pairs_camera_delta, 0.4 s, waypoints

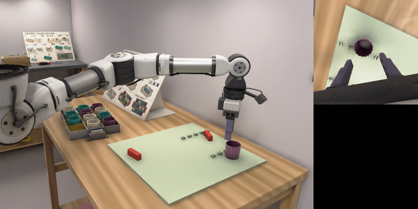R 242 91 895, -3 94 33, -35 30 -89, 62. Base. Camera 467, 3 -95 -32

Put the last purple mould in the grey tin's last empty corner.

position x=+17 y=+17 z=+1 rotation rx=+0.2 ry=+0.2 rz=-0.4
